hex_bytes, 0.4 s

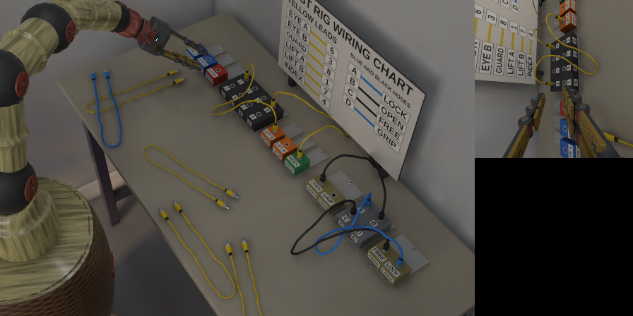R -109 1336 1465, 78 61 9, -54 74 -41, 33. Base. Camera 1502, 1 78 63, 100 -1 0

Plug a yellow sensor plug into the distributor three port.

6C18ED7B155087CCCDC04800800800
